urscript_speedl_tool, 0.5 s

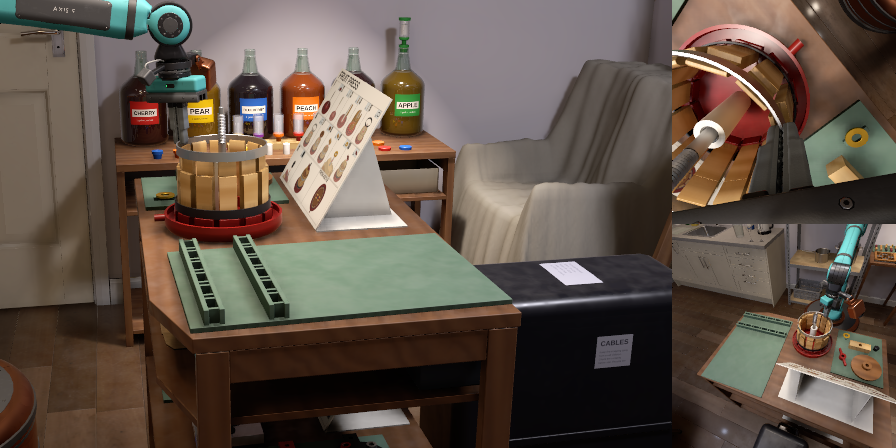R -304 417 1895, 6 100 -3, -95 7 29, 2. Camera 594, 0 30 95, 100 -1 0

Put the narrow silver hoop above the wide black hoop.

speedl(in_tool([0.000, 0.001, 0.003, -0.01, 0.00, 0.00]), a=5)
rq_move(216)
